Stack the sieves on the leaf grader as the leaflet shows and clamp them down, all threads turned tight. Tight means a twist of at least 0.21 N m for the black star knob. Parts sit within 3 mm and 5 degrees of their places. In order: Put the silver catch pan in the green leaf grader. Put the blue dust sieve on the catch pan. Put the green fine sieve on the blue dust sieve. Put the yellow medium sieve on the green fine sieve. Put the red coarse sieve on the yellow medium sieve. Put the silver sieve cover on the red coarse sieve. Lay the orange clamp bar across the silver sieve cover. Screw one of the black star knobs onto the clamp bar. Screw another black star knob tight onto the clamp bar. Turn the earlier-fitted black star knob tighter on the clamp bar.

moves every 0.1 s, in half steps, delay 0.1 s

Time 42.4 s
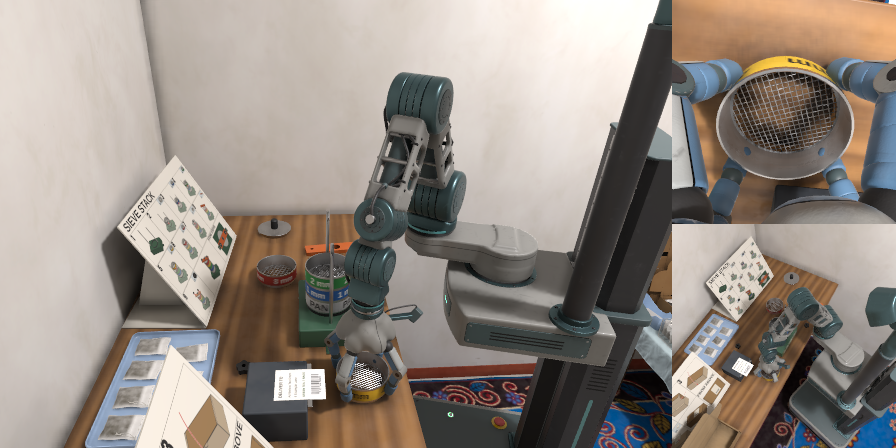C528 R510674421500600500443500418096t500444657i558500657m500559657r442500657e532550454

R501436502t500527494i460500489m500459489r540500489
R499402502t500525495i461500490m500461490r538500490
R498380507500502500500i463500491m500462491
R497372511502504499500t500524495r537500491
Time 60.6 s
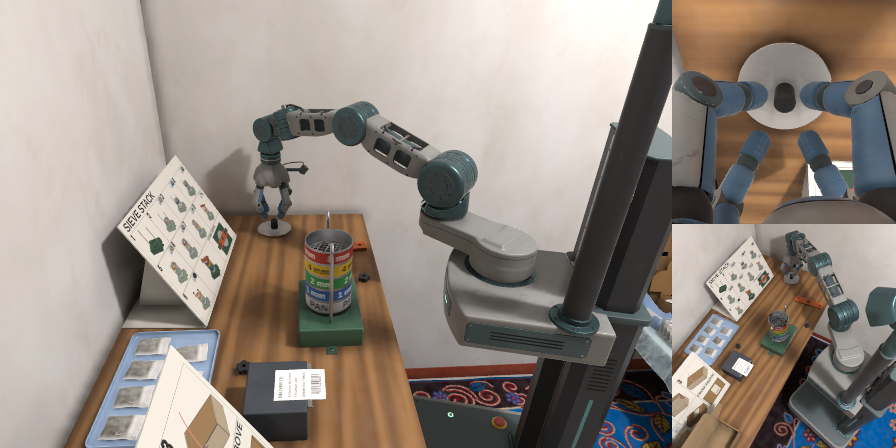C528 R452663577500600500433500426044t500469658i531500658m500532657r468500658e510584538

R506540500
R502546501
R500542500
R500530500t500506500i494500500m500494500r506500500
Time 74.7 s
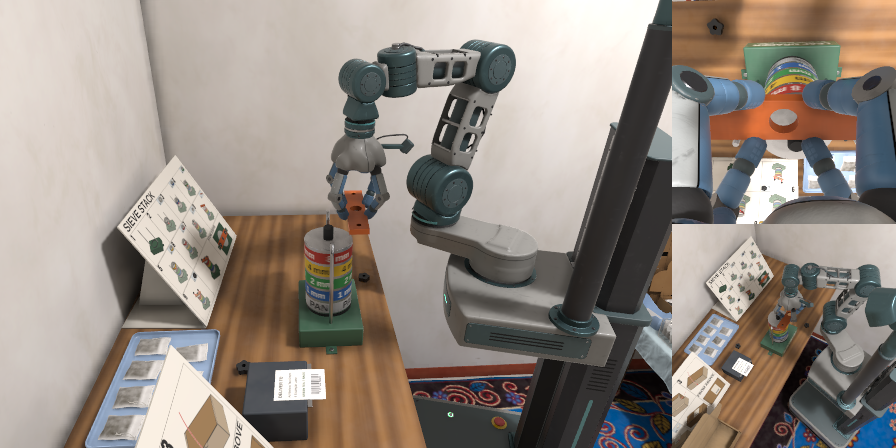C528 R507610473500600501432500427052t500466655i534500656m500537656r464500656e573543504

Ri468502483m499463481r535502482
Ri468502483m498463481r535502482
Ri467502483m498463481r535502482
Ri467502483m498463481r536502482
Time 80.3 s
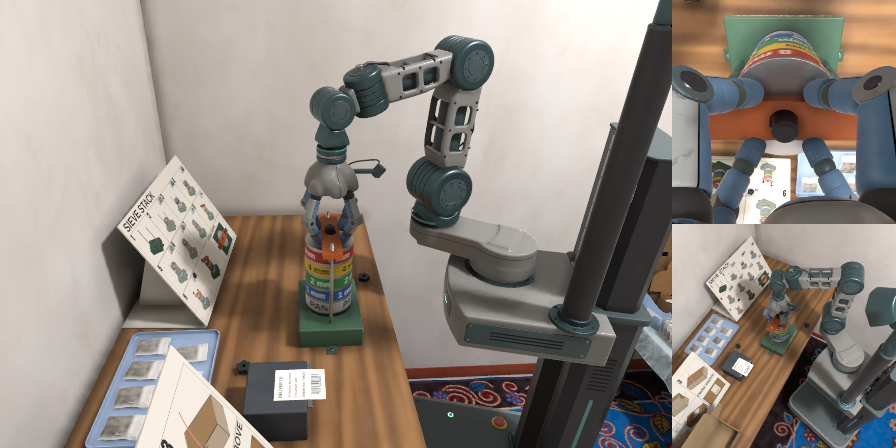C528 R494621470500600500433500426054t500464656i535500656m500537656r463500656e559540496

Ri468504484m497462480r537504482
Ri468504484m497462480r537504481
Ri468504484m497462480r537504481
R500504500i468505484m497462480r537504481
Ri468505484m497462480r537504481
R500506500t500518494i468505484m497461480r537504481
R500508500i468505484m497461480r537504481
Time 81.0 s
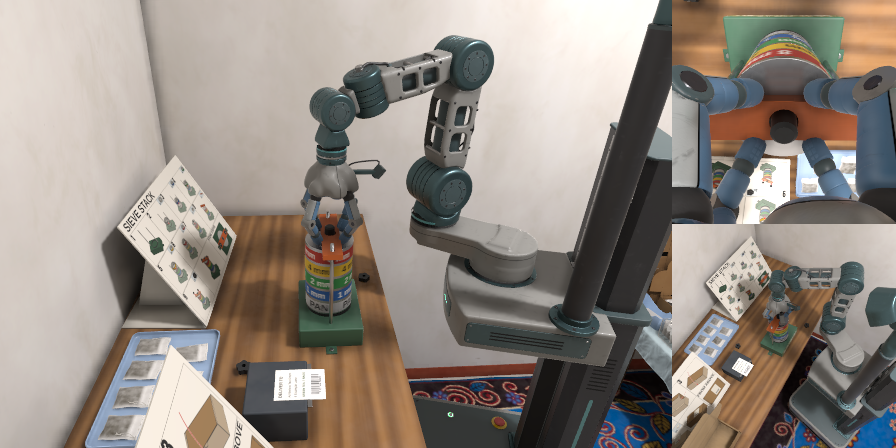C528 R494622470500600500433500426054t500464656i535500656m500537656r463500656e559540496

Ri468505484m497461479r537504481
Ri468505484m497462479r537504481
Ri468505484m497462479r537505481
Ri468505484m497462479r537505481
Ri468505484m497462479r537505481
Rt500509497i483503493m498479492r520503492
R500504500t500501500i501500500m500500501r500500501
Rt500498500i502500500m500502500r498500500
Rt500496500i504500500m500504500r496500500
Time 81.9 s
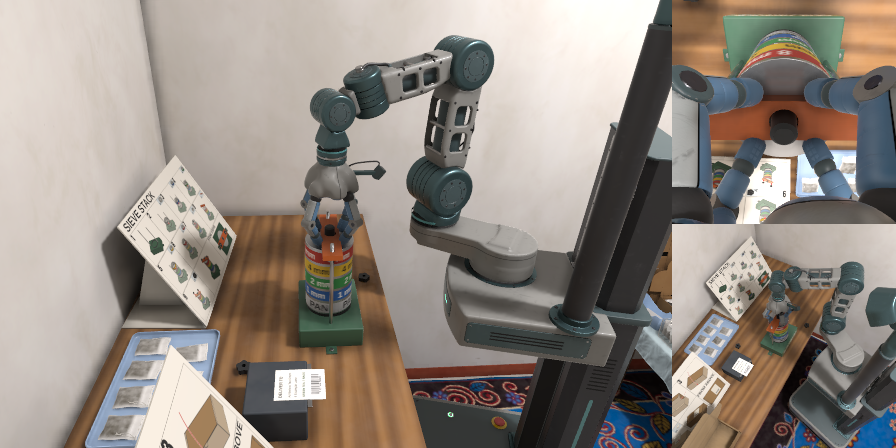C528 R494622470500600500433500426056t500463656i537500656m500538657r462500656e559540496

R501504502t500489500i511500500m500510500r490500500
Rt500486500i514500500m500514500r486500500
Rt500489501i513500501m500514501r486500501
Rt500496501i505500501m500511501r489500501
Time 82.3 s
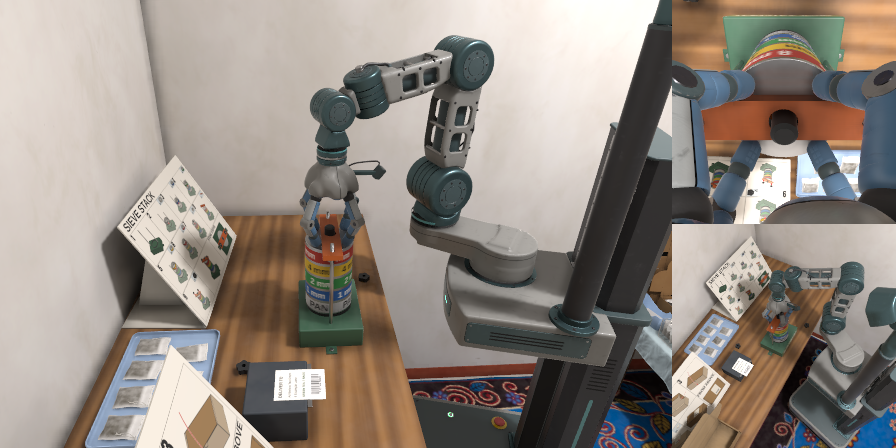C528 R494622470500600500433500426075t500452656i547500657m500547657r453500657e559540496

R500498500t500507501i492500501m500495501r505500501
R500478500t500512500i488500500m500489500r511500500
R502454501500498500500t500512500i488500500m500488500r512500500
R508432512500492500500t500512500i487500500m500487500r512500500
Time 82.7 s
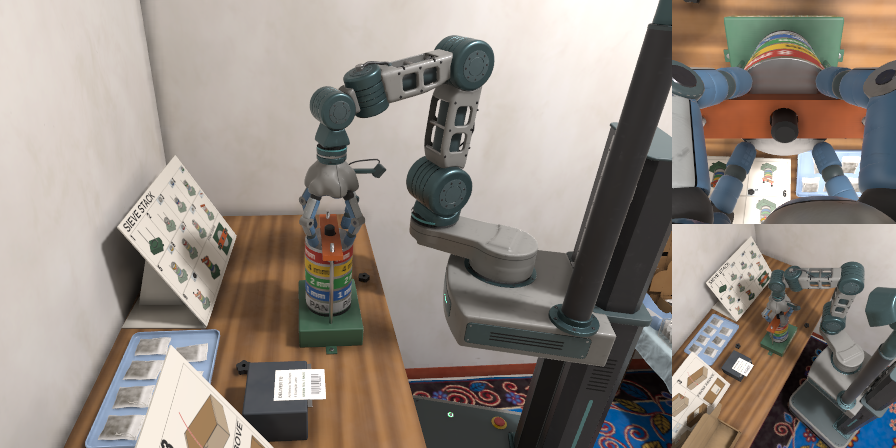C528 R494620470500600500433500426076t500455657i546500658m500549658r451500658e559540496

R517422528500486500500t500505500i495500500m500487500r512500500
R531430553500480500500t500505500i495500500m500494500r505500500
R543452575500474500500t500503500i496500500m500494500r506500500
R552486591502466499500t500504499i493500498m500494498r506500498
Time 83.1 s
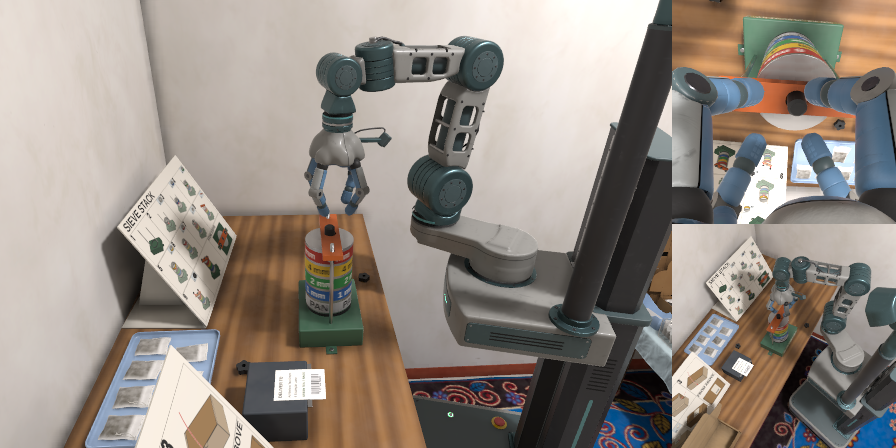C528 R497605476500600500440500420052t500465657i536500658m500536658r464500658e566541499

R554520596502460499500t500511496i482500493m500482493r518500493
R551558591501450498500t500504499i494500498m500494498r506500498
R545588580501444498500t500497502i505500502m500504502r497500502
R538608564500438500500
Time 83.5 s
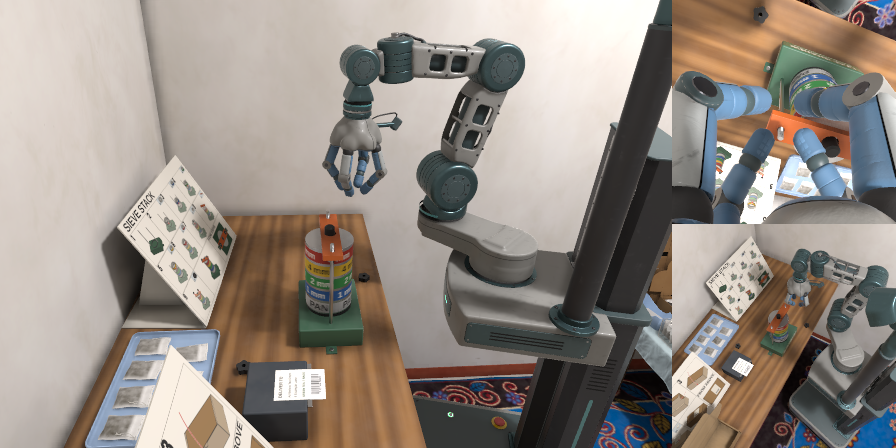C528 R508607495500600500465500406031t500474655i523500654m500524654r476500654e580542506

R530618550501436502500t500496501
R522626537502440501500e488490516
R515630529502444499500i501500500e463486522
R511630522500452500500e442490524
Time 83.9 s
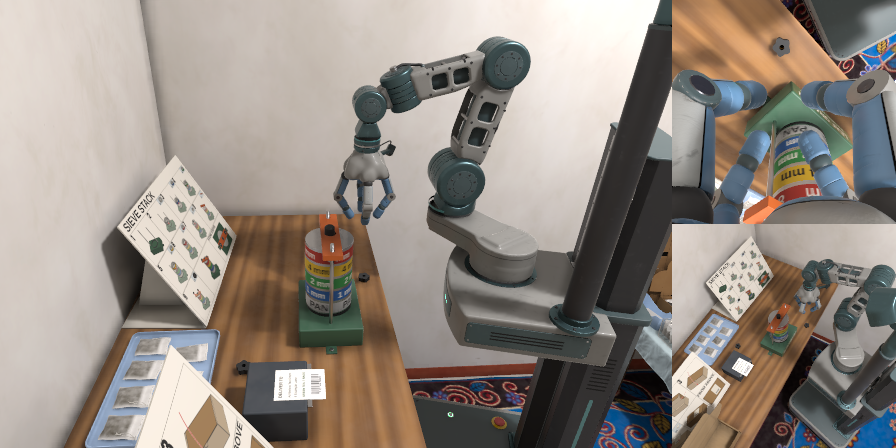C528 R515631506500600500509500400046t500467657i532500657m500532658r468500657e582541509

R508628514501460502500e430500519
R504616507501470504500e430512511
R503600503501480504500e439520504
R501574502501488502500e454522501
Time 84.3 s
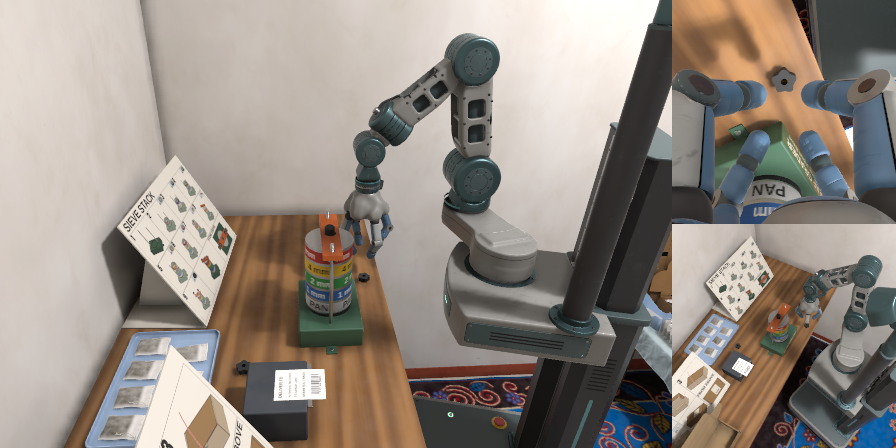C528 R517657510501600500538500408046t500467657i533500657m500532658r468500658e566541512

R500550500501492502500e477518501
R498524499
hold
R498502499
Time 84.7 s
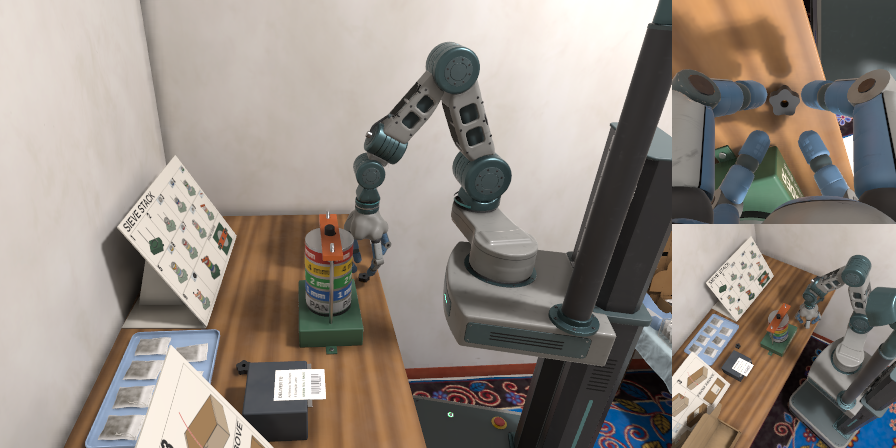C528 R517668510501600500545500410046t500467657i533500657m500532658r468500657e559545512

hold
hold
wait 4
R500520500
R502538499
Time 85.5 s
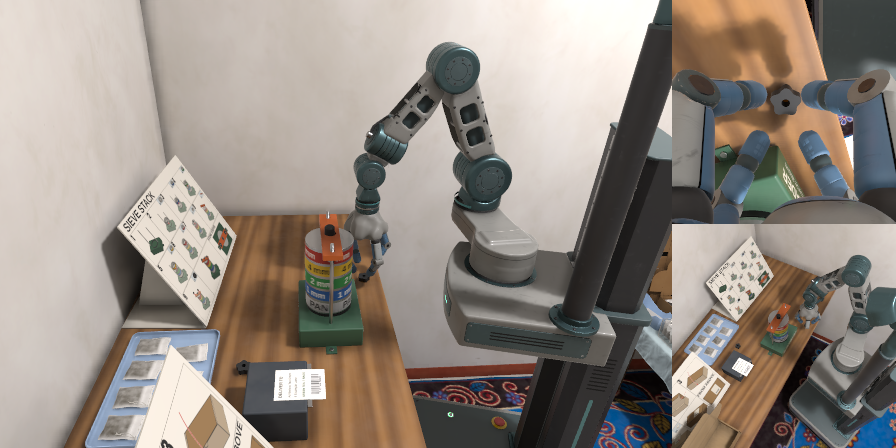C528 R517668510500600500544500410046t500467657i533500657m500532658r468500657e559545512

R500546500
R500538500t500505500i495500500m500494500r506500500
R500524500t500511500i489500500m500488500r512500500
Rt500511500i489500500m500488500r512500500
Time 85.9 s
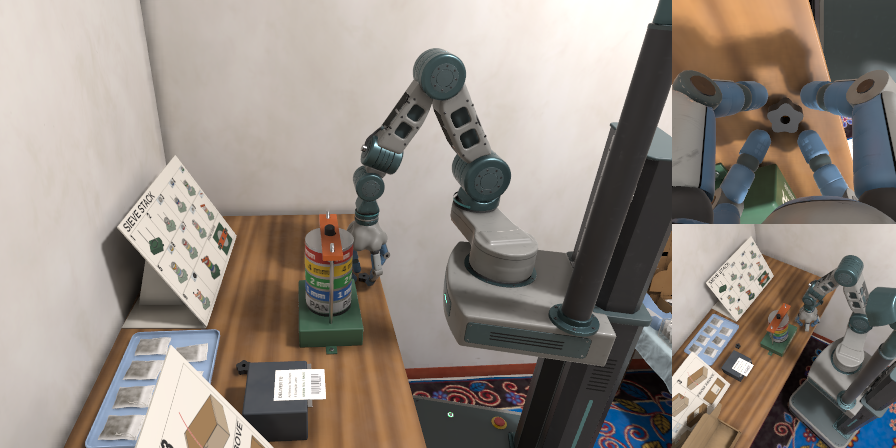C528 R517676510500600500545500410041t500470657i530500657m500530658r471500658e552548512

R501504502t500505500i493500500m500494500r505500500
Ri499500500
Rt500509495i486500493m500484492r516500492
Rt500519490i472500484m500471483r530500483
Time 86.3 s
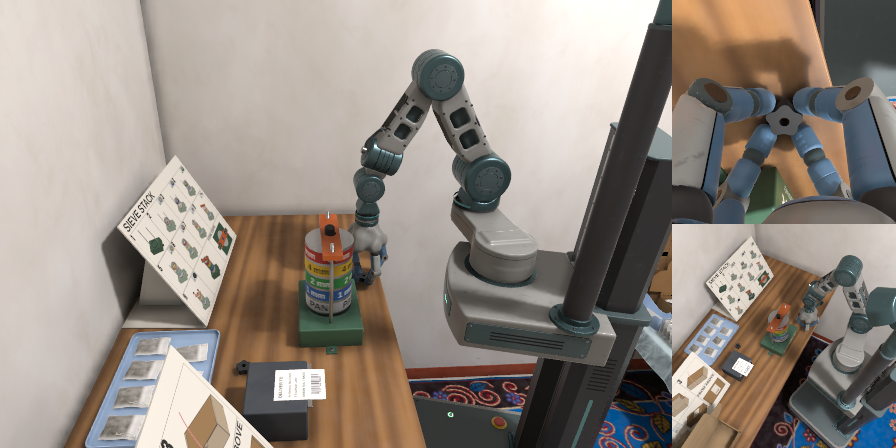C528 R517677510500600500544500410027t500477658i524500658m500523658r477500658e551549512

Rt500525485i463500475m500462474r538500474
R500492500
R500472500m500463474
R499444498500494500500t500523487
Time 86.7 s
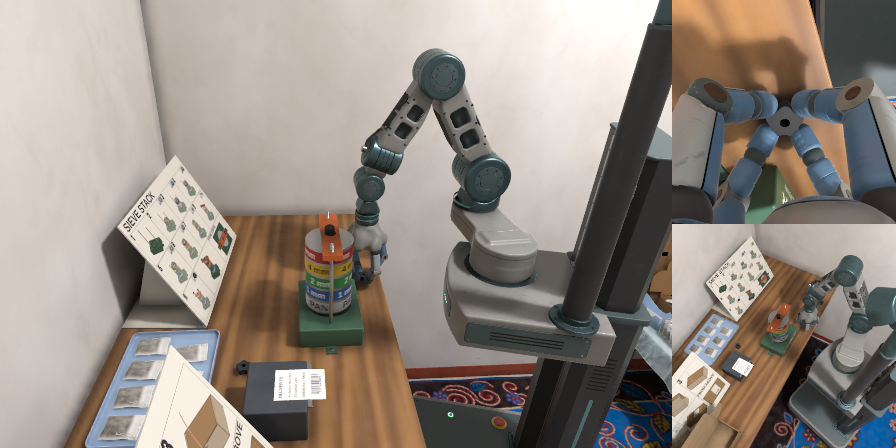C528 R517675510500600500544500410023t500479656i522500657m500521657r480500657e552549512

R499414498500486500500
R497392497500476500500
R495382497499466498500
R492380494499456498500
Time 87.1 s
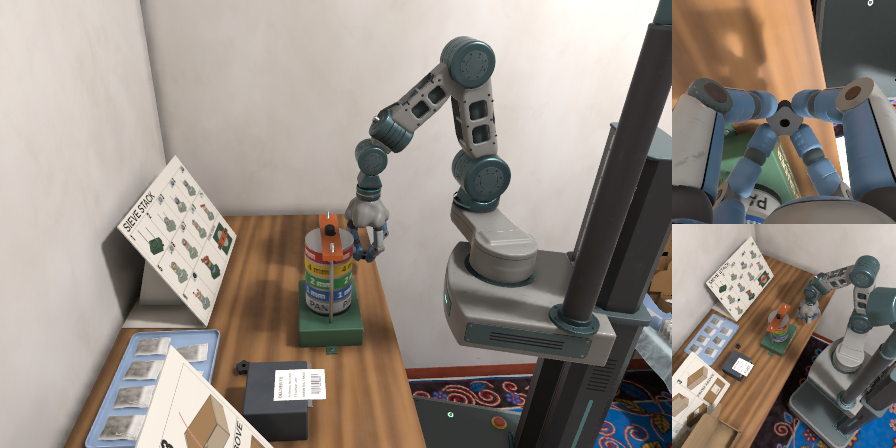C528 R517656510499600500555501417023t500479656i522500657m500521657r480500657e566542513

R491378490499446498500
R485378486499438498500
R480380481499432498500
R472384475501432498500
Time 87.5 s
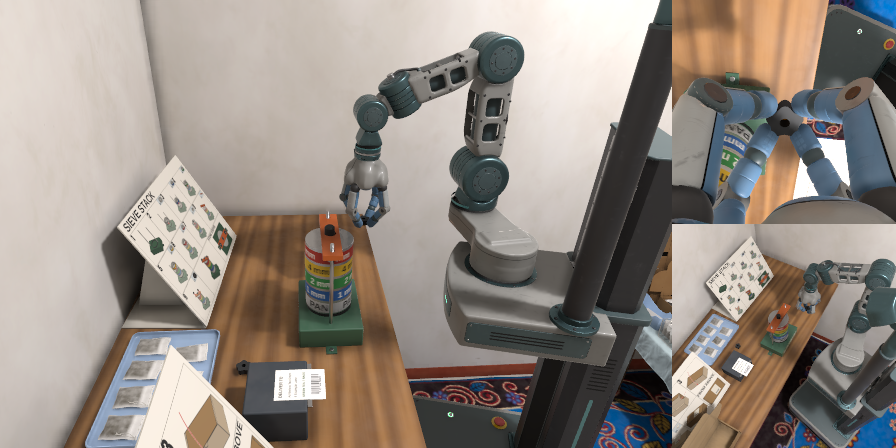C528 R514630508499600500583501444023t500479656i522500657m500521657r480500657e581540514

R465386469501434498500
R456398459499442498500
R443416448499452498500
R437444442502462499500
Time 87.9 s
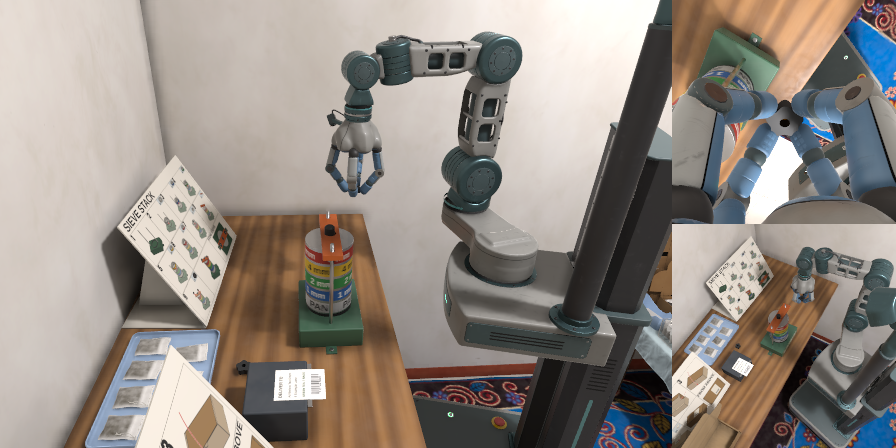C528 R507607501499600500599501485023t500479656i522500657m500521657r480500657e580540513

R434476441502472499500
R445502450500480500500
R462518465500488500500
R482518482500494500500
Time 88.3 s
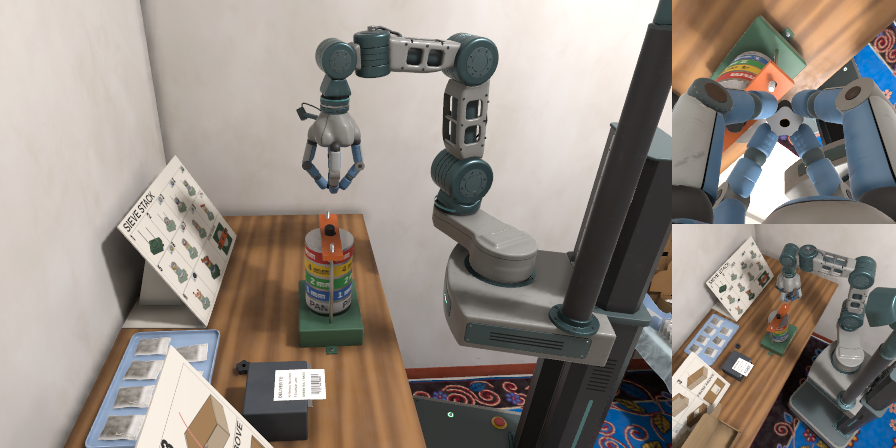C528 R494603490500600500600500504023t500479656i522500657m500521657r480500657e566540508

R493510492
R498504499
hold
hold
R500522500
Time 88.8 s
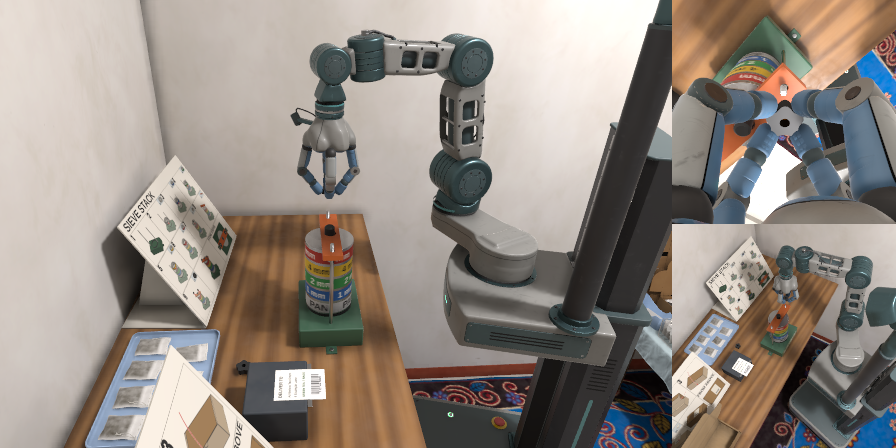C528 R493604488500600500600500505023t500479656i522500657m500521657r480500657e562540507

R500540500
R500546500
R500538500
R500524500
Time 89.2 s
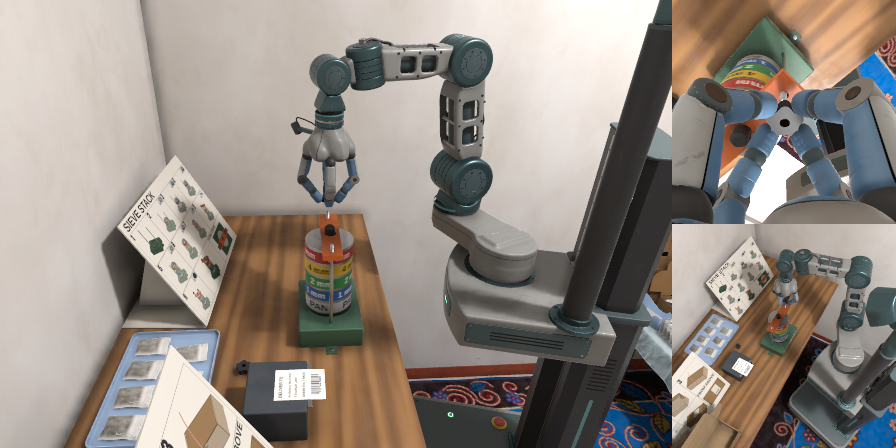C528 R493610488500600500600500505023t500479656i522500657m500521657r480500657e562540507

hold
Rt500522488m500462474
hold
hold
hold
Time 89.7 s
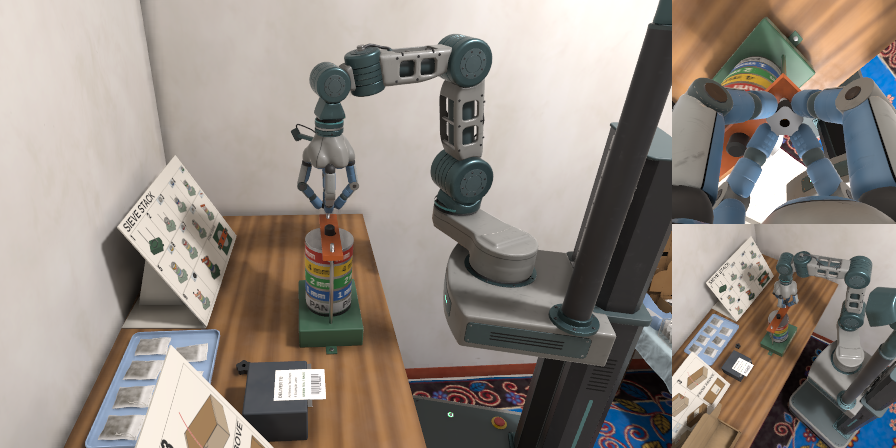C528 R493613488500600500600500505023t500479656i522500657m500521657r480500657e562540507

R499504498
R499508498
R500512500
R500514500
R502512499
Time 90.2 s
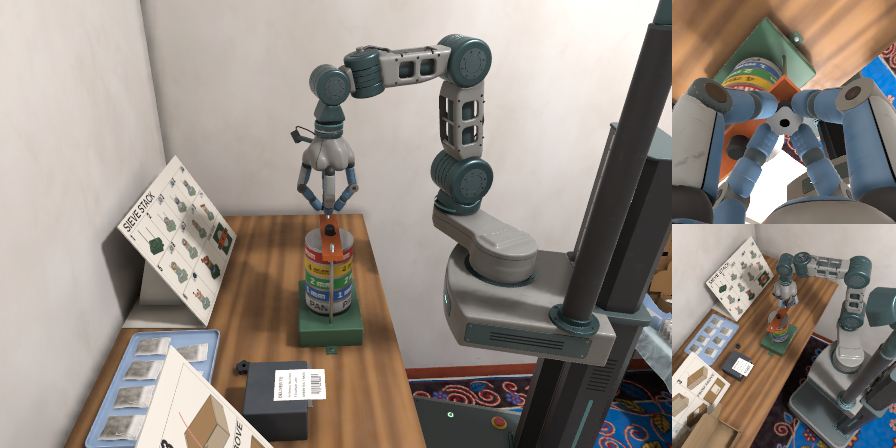C528 R493614488500600500600500505023t500479656i522500657m500521657r480500657e562541507

R500512500
R500512500
R500514500
R500514500
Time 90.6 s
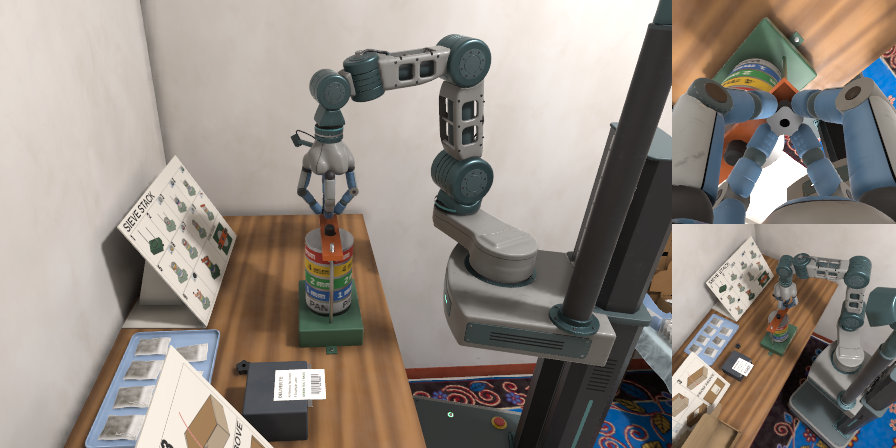C528 R493617488500600500600500505023t500479656i522500657m500521657r480500657e561541507

R500510500
R500502500
hold
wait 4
R500502500500526500500
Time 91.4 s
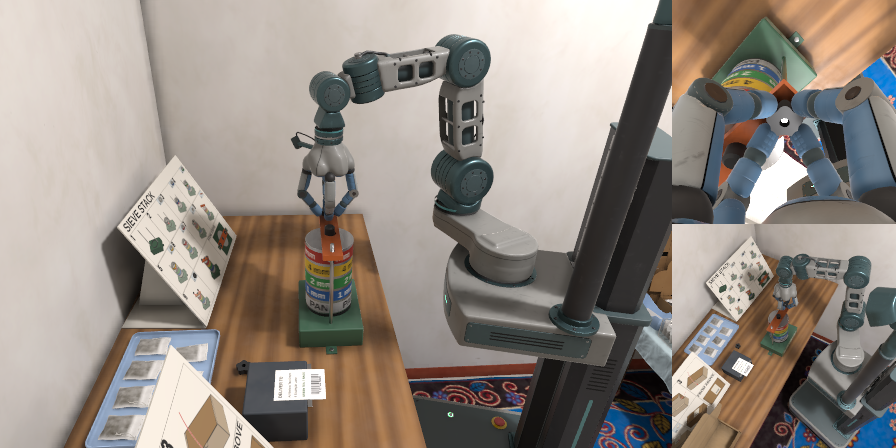C528 R493617488500600500600500505023t500479656i522500657m500521657r480500657e561541507

R500502500500554500500
R500502500501584502500
R498502501501604502500
R498502501500614500500
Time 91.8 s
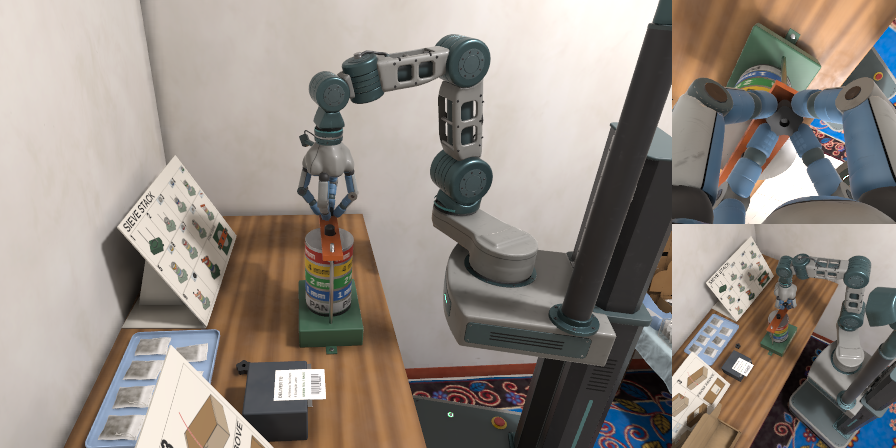C528 R493617488500600500596500471023t500479656i522500657m500521657r480500657e561541507

R498502501500616500500
R498502501500616500500
R498502501501614502500
R498502501501614502500
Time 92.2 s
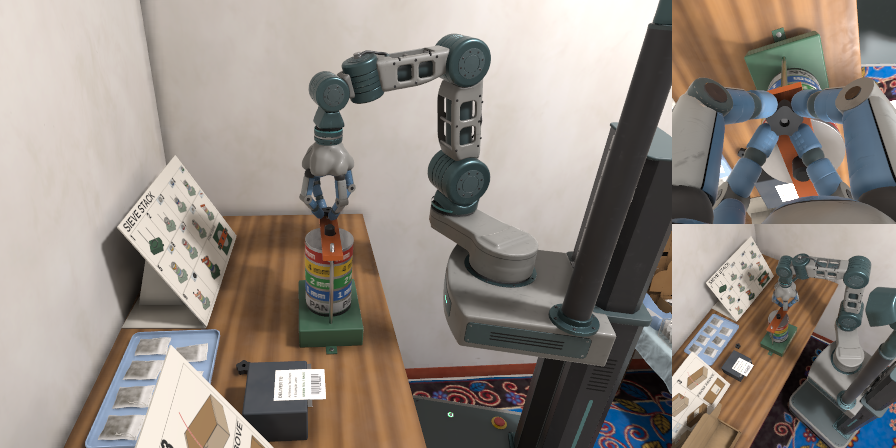C528 R492617488500600500543500410023t500479656i522500657m500521657r480500657e561540506

R498502501500616500500
R498502501500616500500
R498502501500616500500
R498502501500616500500
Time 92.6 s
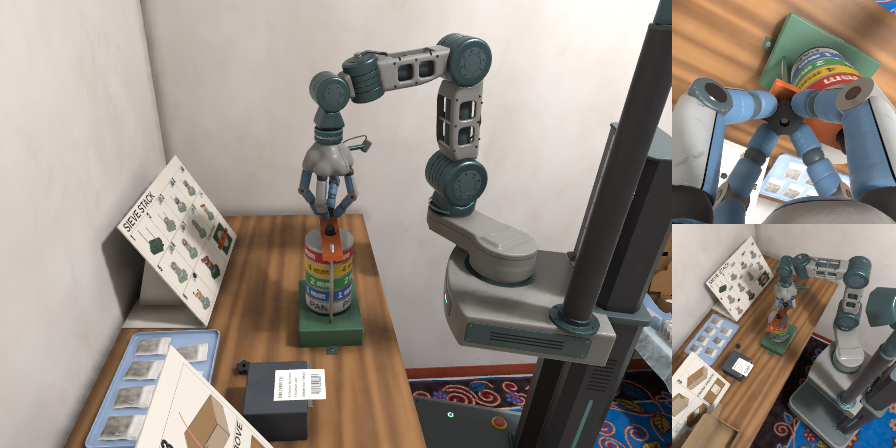C528 R492617488500600500463500407023t500479656i522500657m500521657r480500657e561540506

R498502501500616500500e499500502
R498502501500616500500
R501502502500614500500
R498502501500614500500
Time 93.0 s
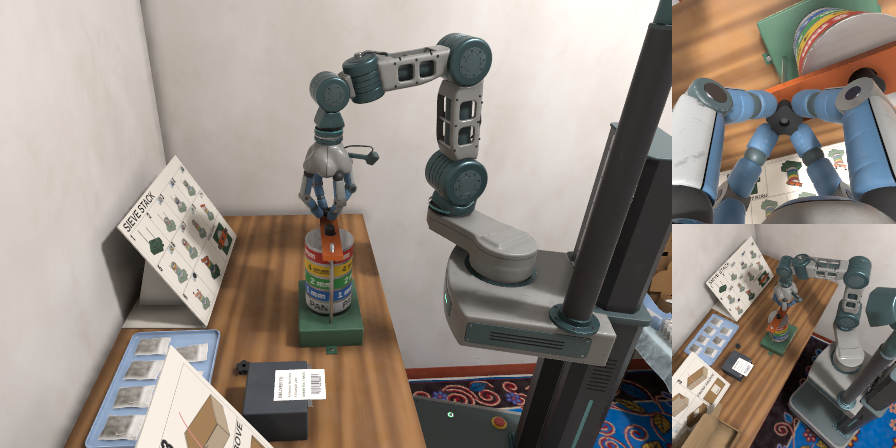C528 R492617489500600500406500466023t500479656i522500657m500521657r480500657e561540506

R500502500500616500500
R500502500498616501500
R500502500498616501500
R500502500500616500500
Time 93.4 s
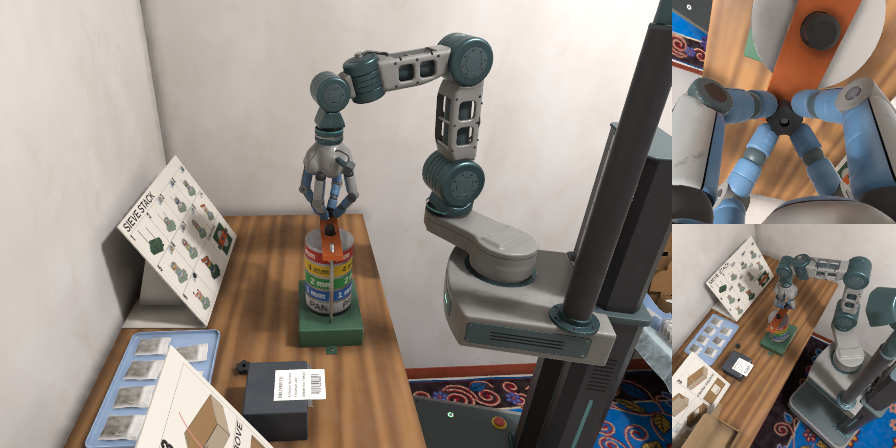C528 R493618489500600500412500547023t500479656i522500657m500521657r480500657e562540505

R500502500500616500500
R500502500500614500500
R500502500498614501500e500500500
R500502500498616501500
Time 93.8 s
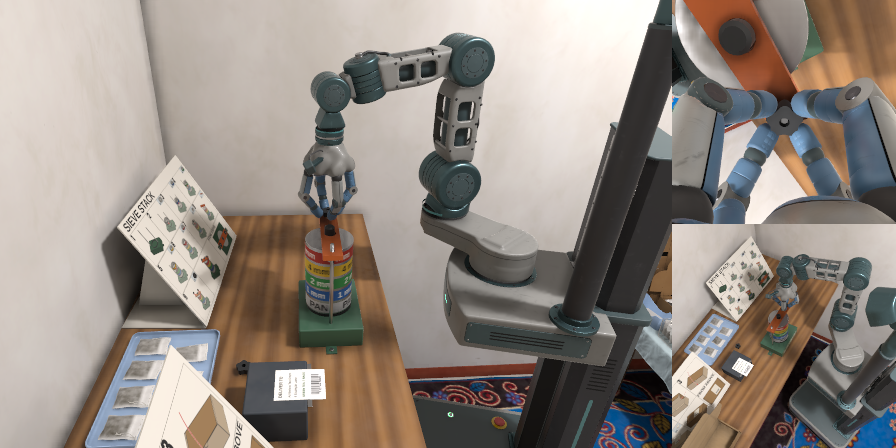C528 R493618488500600500475500597023t500479656i522500657m500521657r480500657e562540504

R500500500500616500500t500521489m500462473r537500474
R500502500500616500500
R500502500500612500500t500516492i472500483m500470481r529500482
R500500500500596500500t500506498i490500496m500489495r511500495
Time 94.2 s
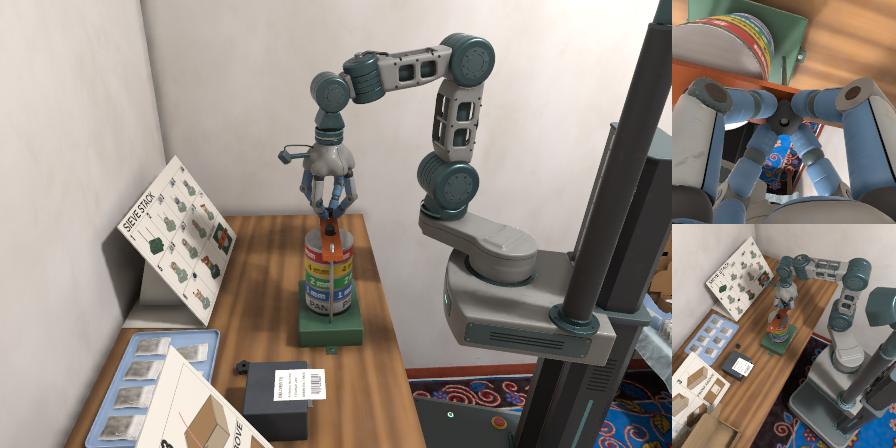C528 R493618488500600500555500584023t500479656i522500657m500521657r480500657e562540503

R498500501500568500500t500499500i501500500m500501500r499500500
R498500501500514500500t500497500i503500500m500503500r497500500
R498500501500458500500t500495500i505500500m500504500r496500500
R498500501500414500500t500491500i508500500m500509500r491500500
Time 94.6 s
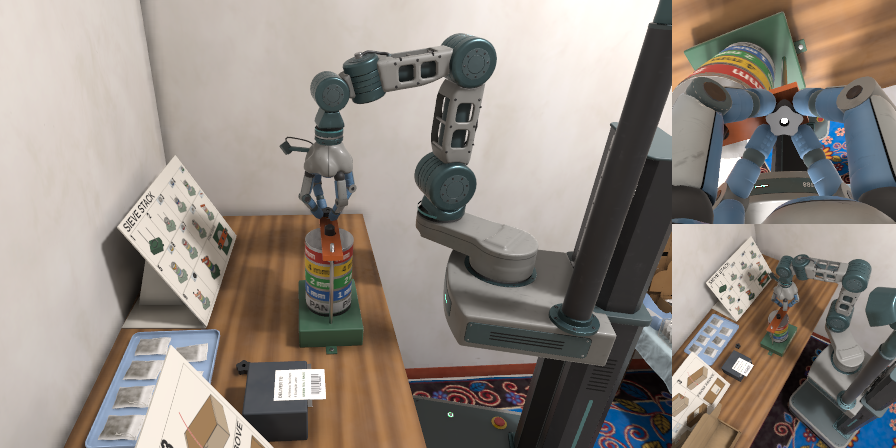C528 R493617488500600500586500550028t500476657i524500657m500523658r477500658e562540501

R500502500500390500500t500494500i506500500r490500499e500502515
R500502500500380500500m500505500r494500500
R501502502500376500500t500499501r498500500
R500502500500376500500
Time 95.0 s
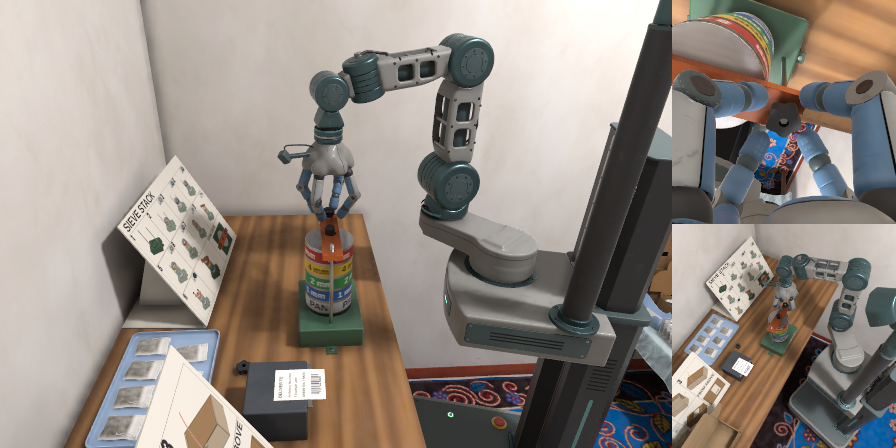C528 R493617488500600500532500595043t500469657i531500657m500531658r468500657e562540504

R499504498500378500500r501500500
R500504500500378500500
R500502500500376500500
R500502500500378500500
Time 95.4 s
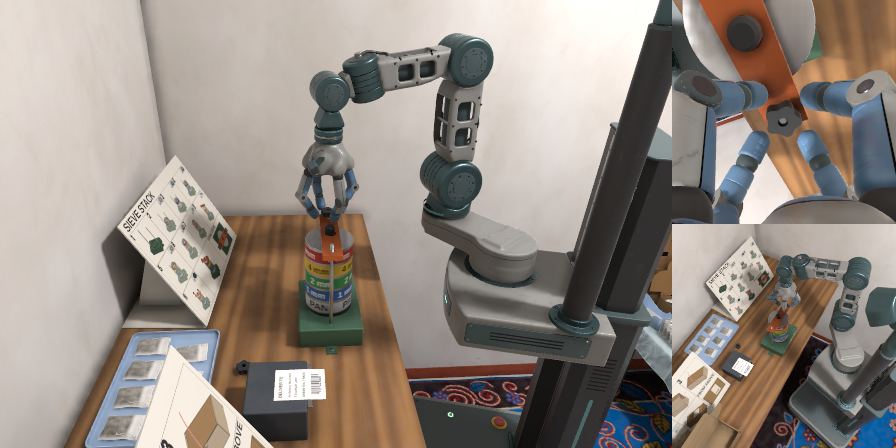C528 R492617488500600500446500584044t500468658i531500657m500531658r468500657e562540504

R500502500499378498500
R500502500499378498500
R500502500500378500500
R500502500500378500500
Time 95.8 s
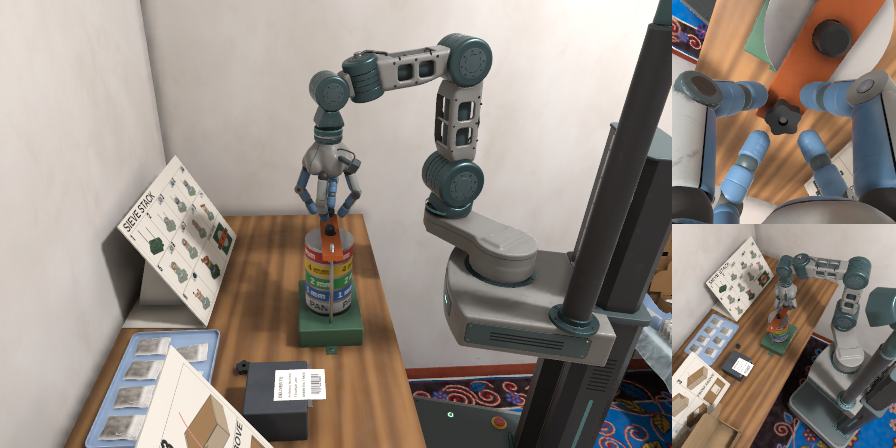C528 R492617488500600500401500511044t500468658i531500657m500531658r468500657e561540505

R500502500500376500500
R500502500500376500500
R500502500500378500500
R500502500500378500500
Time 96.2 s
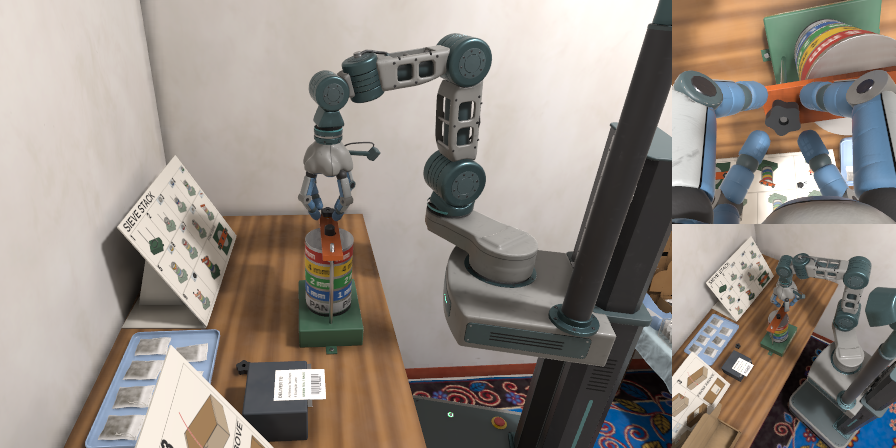C528 R492617488500600500429500430044t500468658i531500657m500531658r468500657e561540506

R500504500500378500500
R500502500501378502500
R500502500501378502500
R500502500500378500500
